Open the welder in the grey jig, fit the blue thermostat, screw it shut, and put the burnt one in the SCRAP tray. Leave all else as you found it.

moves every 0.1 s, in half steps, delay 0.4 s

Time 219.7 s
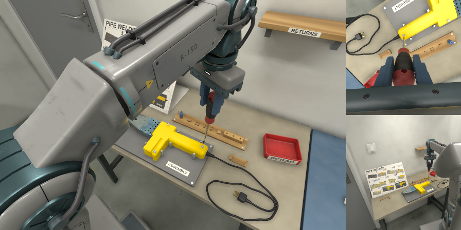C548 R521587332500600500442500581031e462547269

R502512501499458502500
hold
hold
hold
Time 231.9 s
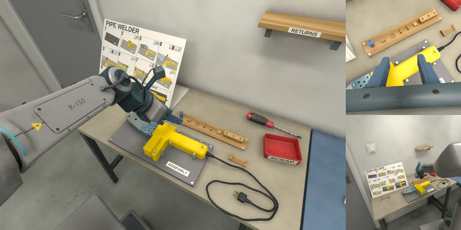C548 R497610345557576530558488419047e440545249

R464516478506474505500
R475510479506480502500
R487506484504484501500
R493504489503490500500
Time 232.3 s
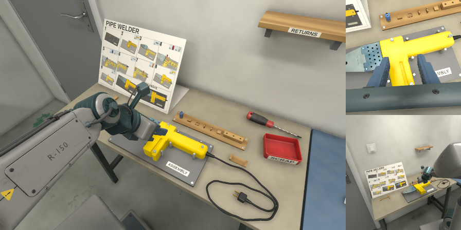C548 R484614338540578548579498439047e442550226

hold
R498502499500498500500
R500500500
hold
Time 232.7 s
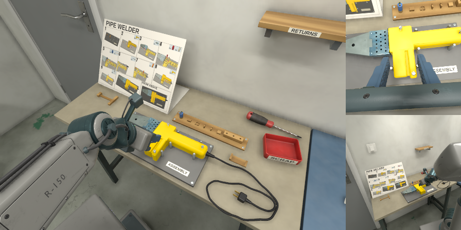C548 R480616334533577555586500449047e444553218

hold
R505524509500500500519
R510548516
R512568523
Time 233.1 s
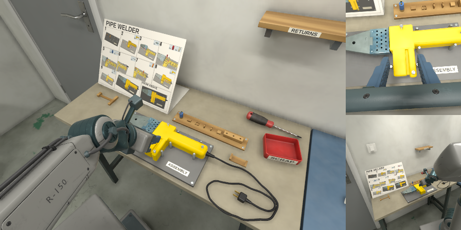C548 R480616334532577556586500450047e445553217

R512570523
R510560519
R507542514
R505522507
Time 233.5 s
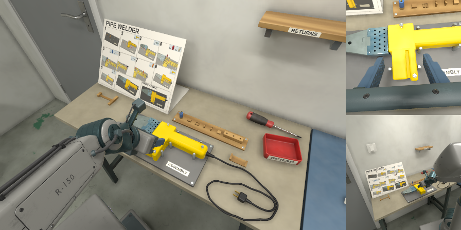C548 R481622336532577556587500450066e444552221

hold
hold
hold
hold
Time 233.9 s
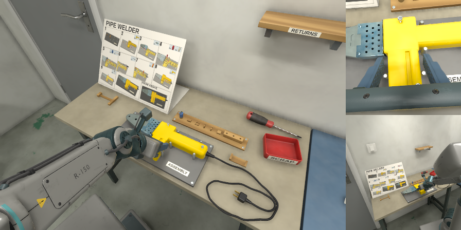C548 R483634340532576556586500450066e443547233

R500500500500500500493
hold
R500500500500500500493
hold
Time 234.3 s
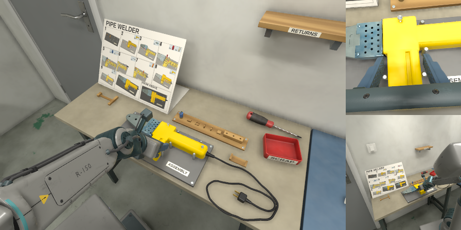C548 R483634340532576556586500450066e443547233

R500500500500500500493
hold
hold
R500500500500500500504
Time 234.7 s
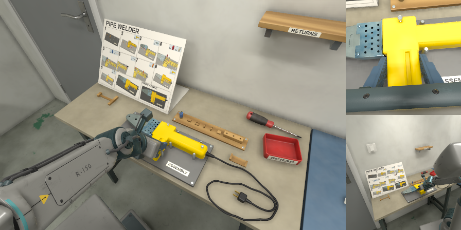C548 R483634340532576556586500450054e443547233

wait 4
R500494500
R500488500
R500482500
R500484500
R500490500
hold
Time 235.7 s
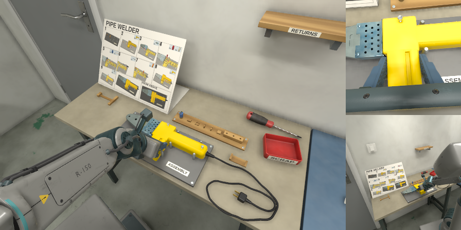C548 R483633340532576556586500450053e443548232

R500498500
hold
R500496500
R497476500
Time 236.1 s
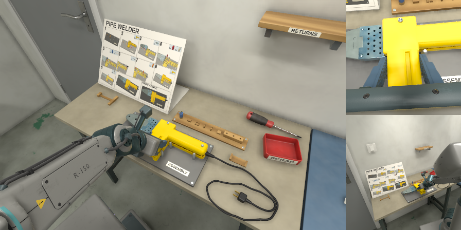C548 R483631340532577556586500450053e444548231

R493454499
R474444499
R449450502
R424458504
R408464504
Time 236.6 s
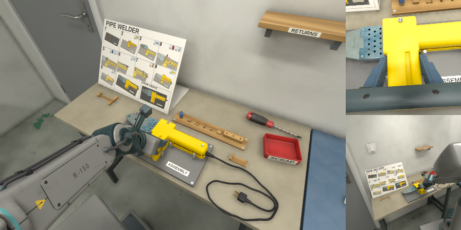C548 R483628340532577556586500450053e444549228

R395466504
R387466505
R383466512
R382472519
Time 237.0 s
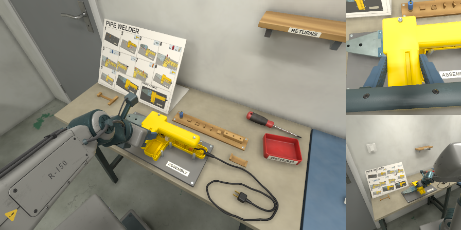C548 R474619340532576556586500450053e444550224

R383482530
R387490541
R396502556
R401512569
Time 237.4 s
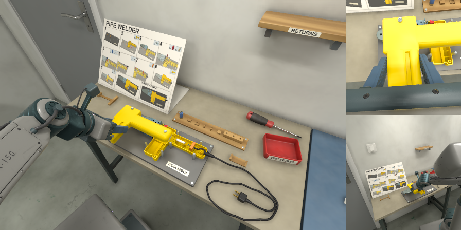C548 R451611342533576556586500450053e442550223

R411524579
R420532587
R427536590
R430538590
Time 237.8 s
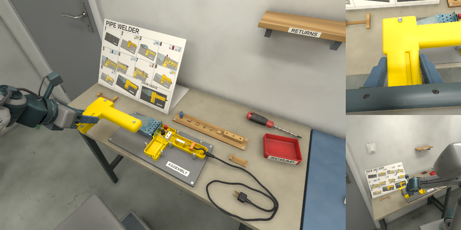C548 R428609350533577555586500450053e439547237

R436542582
R445548572
R461562550
R477578530
